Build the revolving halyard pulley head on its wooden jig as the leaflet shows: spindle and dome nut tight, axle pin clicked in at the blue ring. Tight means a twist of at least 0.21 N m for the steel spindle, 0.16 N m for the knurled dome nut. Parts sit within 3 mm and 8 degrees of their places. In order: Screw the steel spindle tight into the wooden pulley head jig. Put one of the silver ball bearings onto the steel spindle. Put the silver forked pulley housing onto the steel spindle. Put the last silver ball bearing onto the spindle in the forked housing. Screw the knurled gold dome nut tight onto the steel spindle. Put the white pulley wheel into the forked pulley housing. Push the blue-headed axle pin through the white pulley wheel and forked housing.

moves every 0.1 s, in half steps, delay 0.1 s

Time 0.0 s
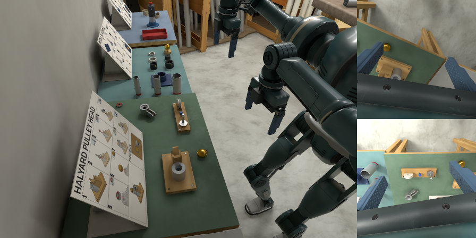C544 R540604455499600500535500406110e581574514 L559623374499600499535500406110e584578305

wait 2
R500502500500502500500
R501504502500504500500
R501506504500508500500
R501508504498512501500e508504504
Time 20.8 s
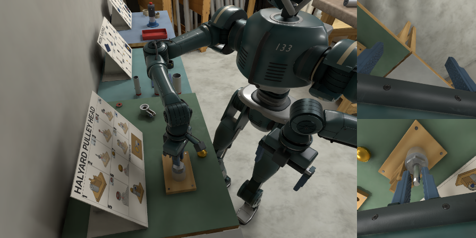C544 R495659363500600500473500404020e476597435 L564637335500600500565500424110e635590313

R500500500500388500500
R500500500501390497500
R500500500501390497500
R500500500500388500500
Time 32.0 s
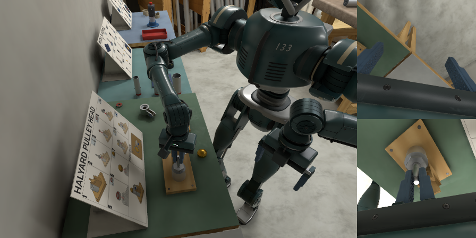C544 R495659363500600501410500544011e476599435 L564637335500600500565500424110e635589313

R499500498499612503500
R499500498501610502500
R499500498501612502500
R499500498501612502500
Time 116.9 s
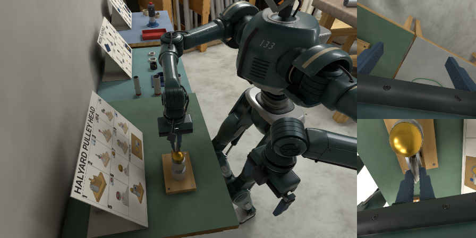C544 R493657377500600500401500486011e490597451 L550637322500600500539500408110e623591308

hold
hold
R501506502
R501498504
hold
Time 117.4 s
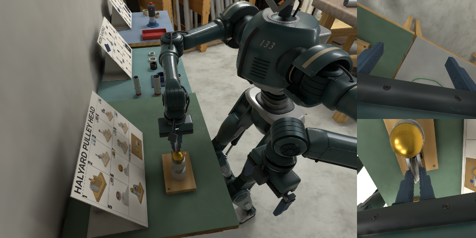C544 R493657377500600499401499485011e490596452 L550637322500600500539500408110e623591308

R501498502
hold
hold
hold
R501502502
R501504502
R501506502
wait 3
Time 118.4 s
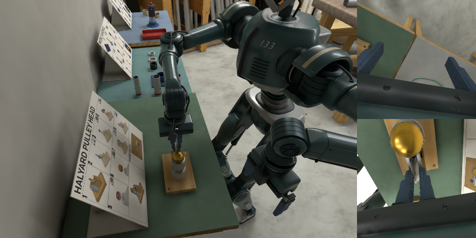C544 R493656377500600499401499485011e490596452 L550637322500600500539500408110e623591308

R500504500
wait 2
R501504502
R501506502
R498508501
hold
R498506501
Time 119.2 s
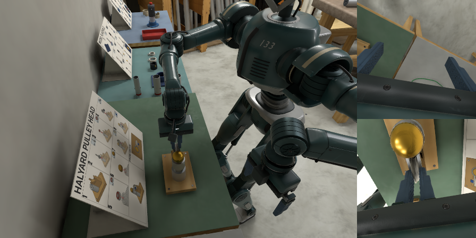C544 R493657377500600499401500485011e490597452 L550637322500600500539500408110e623591308

R499504503
hold
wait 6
R499506503
R501506504
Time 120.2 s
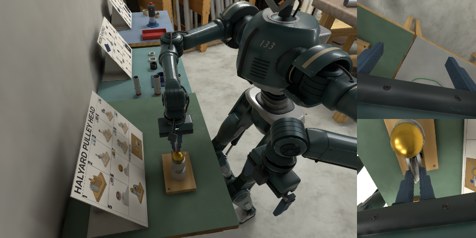C544 R493657377500600499401500485011e490597452 L550637322500600500539500408110e623591308

hold
R501504502
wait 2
R499504503
hold
R497506503
R495506504
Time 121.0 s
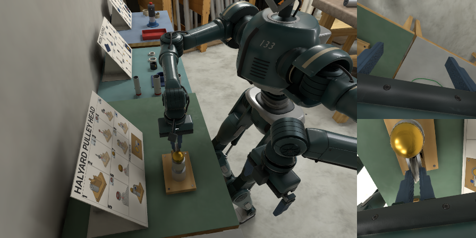C544 R493657377500600499401500485011e490597452 L550637322500600500539500408110e623591308

R496504506
R496504508
hold
R495506510
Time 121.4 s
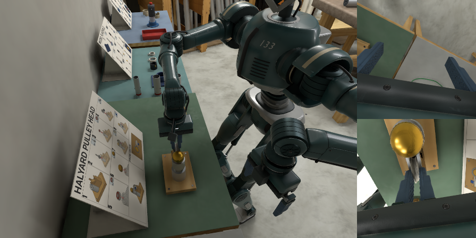C544 R493657377500600498401500485011e490597453 L550637322500600500539500408110e623591308

R497506510
R498506507504500501500
R498506505
R499506503
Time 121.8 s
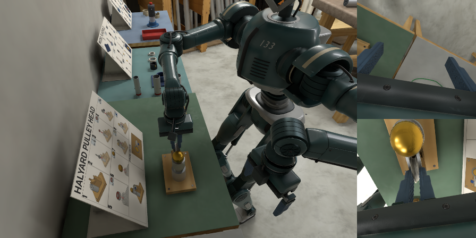C544 R493656377500600499401500485011e490597452 L550637322500600500539500408110e623591308

R498504501
R497504499
hold
R500504500
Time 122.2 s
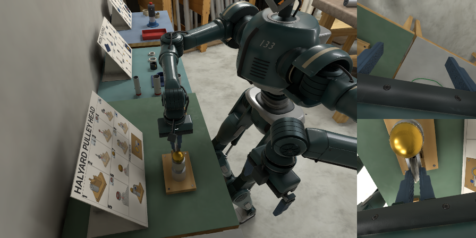C544 R493657377500600500401500485011e490597451 L550637322500600500539500408110e623591308

R500506500500498500500
hold
hold
R500504500
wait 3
R503504501
R502504499
R504504499
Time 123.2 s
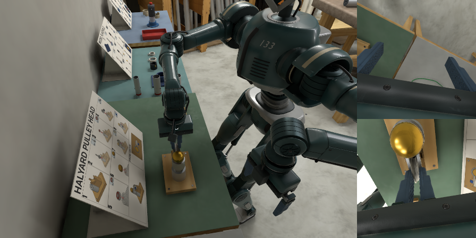C544 R493657377500600500401500484011e490597452 L550637322500600500539500408110e623591308

R505504496
hold
R507504495
R506504492
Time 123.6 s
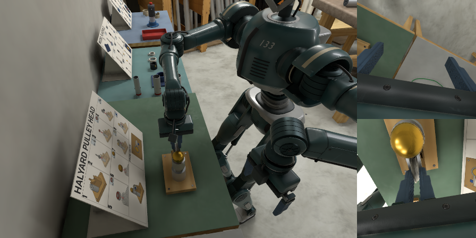C544 R493657377499600500401499485011e490596451 L550637322500600500539500408110e623591308

R507504489
hold
R504504492497498499500
R504504494
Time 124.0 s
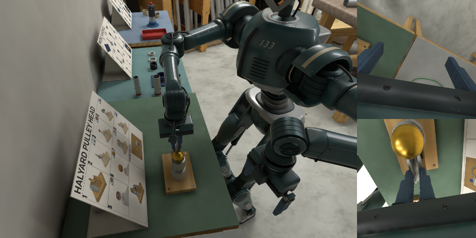C544 R493657376499600501401499484011e491596450 L550637322500600500539500408110e623591308

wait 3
R504502494
hold
R503498497497500499500
R501496497
R502496499
R501500502
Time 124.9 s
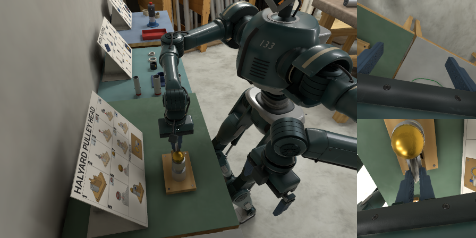C544 R493656376500600501401500485011e491596451 L550637322500600500539500408110e623591308

R501504502
R500506500
hold
R502506499
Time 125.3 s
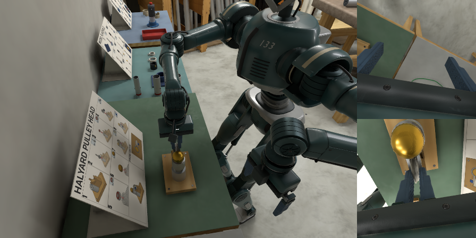C544 R493657376500600500401500485011e491596451 L550637322500600500539500408110e623591308

hold
R500504500
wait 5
R499506498
R497506497
R497504497
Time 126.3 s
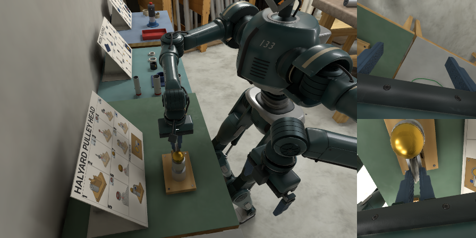C544 R493657376500600501401500484011e491597451 L550637322500600500539500408110e623591308

R495504498
R495504498
R492504496
R493504498
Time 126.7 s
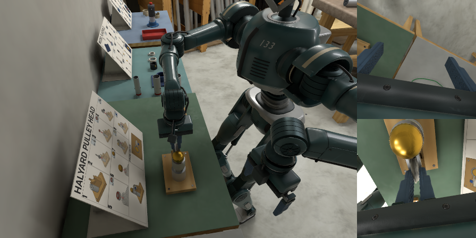C544 R492657376500600501401500484011e491597450 L550637322500600500539500408110e623591308

R494504500
hold
R492504503
R491504503
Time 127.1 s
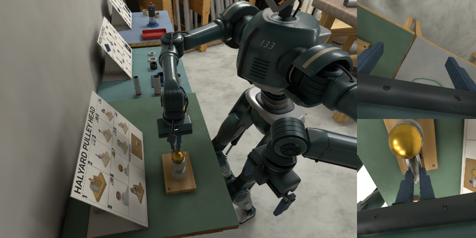C544 R492657376501600500401501484011e490597451 L550637322500600500539500408110e623591308

R491504505
R490504508
R491504510
R491506511
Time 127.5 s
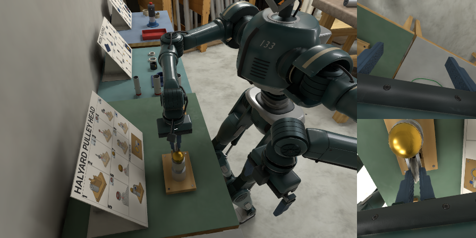C544 R492657377501600499401501484011e490597452 L550637322500600500539500408110e623591308

R494506508503502501500
R496506506
R498504505
R499500503503500501500
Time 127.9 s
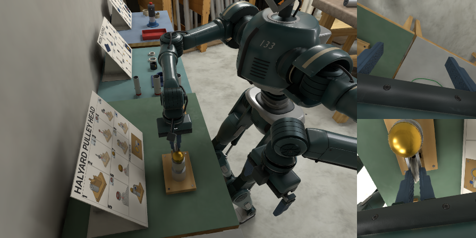C544 R492657377501600499401501484011e490597452 L550637322500600500539500408110e623591308

R500500500503498501500
R500502500502496499500
R499504498
hold
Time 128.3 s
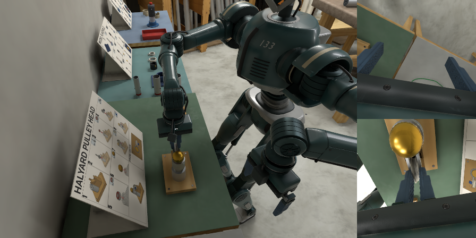C544 R492657376501600500402501482011e490597451 L550637322500600500539500408110e623591308

hold
R500504500500498500500
R500506500
hold
hold
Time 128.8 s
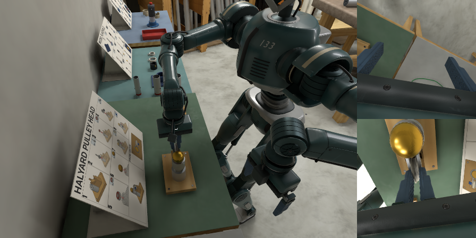C544 R492657377501600500402501481011e490597451 L550637322500600500539500408110e623591308

hold
R500504500
R503504501
hold
R505504502
hold
R507504502
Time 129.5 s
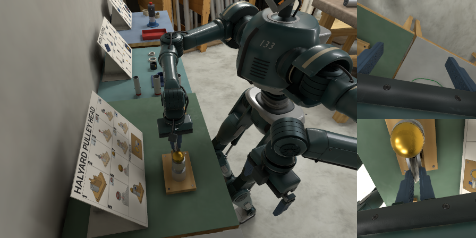C544 R492657377500600499402500482011e490597452 L550637322500600500539500408110e623591308

R509504501
hold
R509504501
R513504500
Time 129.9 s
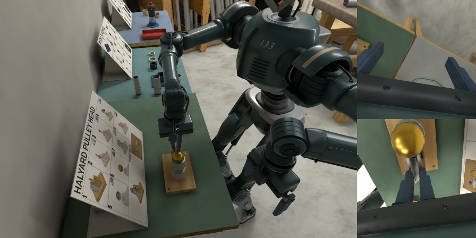C544 R493657377500600499402500482011e490597452 L550637322500600500539500408110e623591308

R514504497
R511504496501498497500
R509500497501500497500
R508498497501502497500
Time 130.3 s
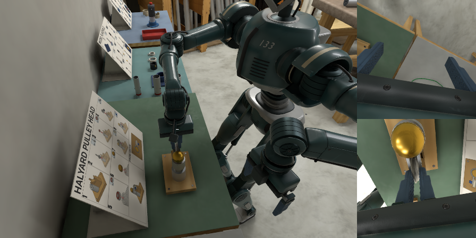C544 R493657377499600500401499483011e490596451 L550637322500600500539500408110e623591308

R503498497499504496500
R503500497
R502504499499502498500
R502506499500502500500
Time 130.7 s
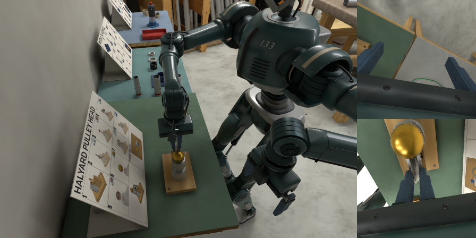C544 R493657377500600500401500486011e490597451 L550637322500600500539500408110e623591308

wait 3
R500504500
hold
hold
R501504496
hold
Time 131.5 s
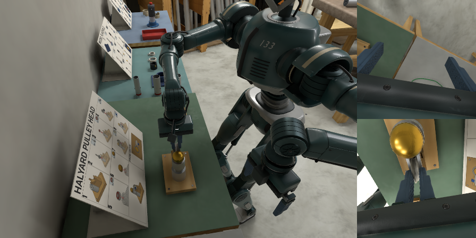C544 R493657377500600500401500486011e490597451 L550637322500600500539500408110e623591308

R502504495
R502504493
R499504490
R500504489
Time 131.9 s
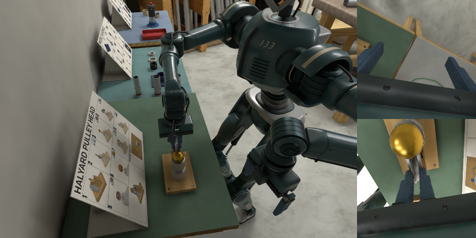C544 R493657376500600502401501486011e491597450 L550637322500600500539500408110e623591308

R500504489
R501502491496498499500
R501500496
R499498498
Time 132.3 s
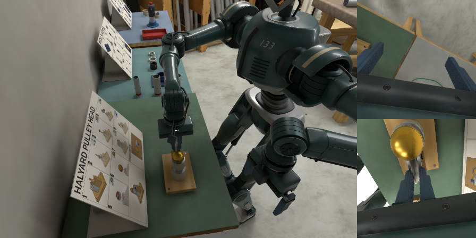C544 R493656376501600501401501485011e491596450 L550637322500600500539500408110e623591308

R500500500
R501502502498498501500
hold
R501504502
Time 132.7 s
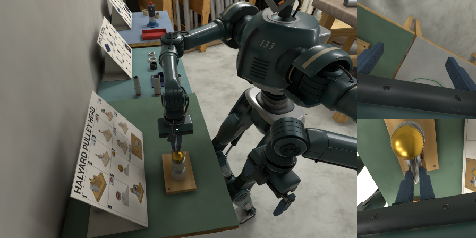C544 R493656376500600500401500485011e490596451 L550637322500600500539500408110e623591308

hold
hold
hold
R500504500
hold
R500506500
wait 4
R500504500
hold
hold
hold
R499504498
R497504499
hold
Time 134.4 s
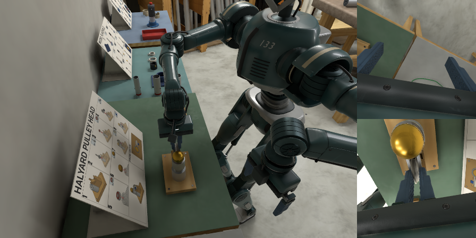C544 R493657376500600500401500484011e491597451 L550637322500600500539500408110e623591308

hold
R500500500500500500515
R500500500500500500509
hold
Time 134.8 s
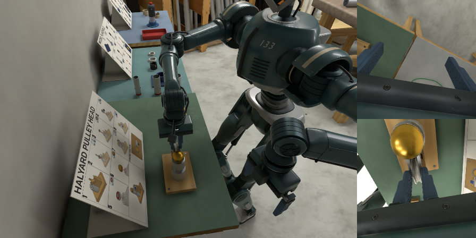C544 R493657376501600500401501484020e490597451 L550637322500600500539500408110e623591308

hold
R497490499
R497474499
R499452509496500499500
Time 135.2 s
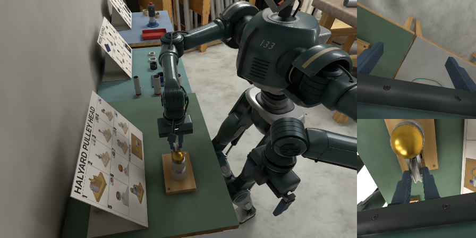C544 R493653376501600500401501484020e490595451 L550637322500600500539500408110e623591308

R502434529489500498500
R503444556480500496514
R504476579471500495500
R505504594464500494500
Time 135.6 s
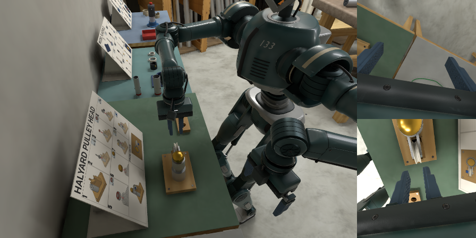C544 R493644387502599485401500484033e483592470 L550637322500600500539500408110e623591308

R506522595464500494500
R508532595463500492500
R509536592463500492500
R509536592464500494500
